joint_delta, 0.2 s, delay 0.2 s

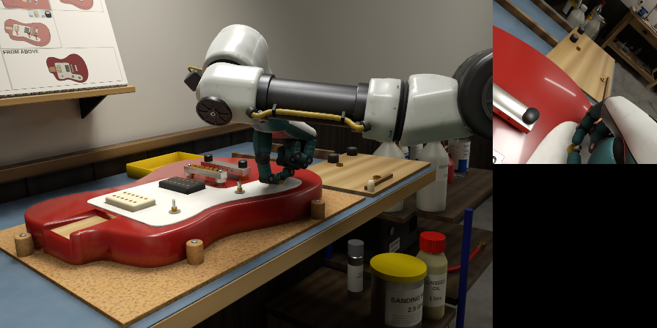R joints 36 -2 60 -38 -110 107, 504 -315 51, 0 -1 -100, -41 -91 1, 3, tips 16 34 106, 19 58 109, 7 45 63, -10 43 56, -22 42 51. Torso joints 441. Base. Camera 343 369 258, 29 -93 -24, -96 -29 -4

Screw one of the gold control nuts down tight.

R501501499501499502508t500494501i500506500m500500501r500500501l501499501 B500500500
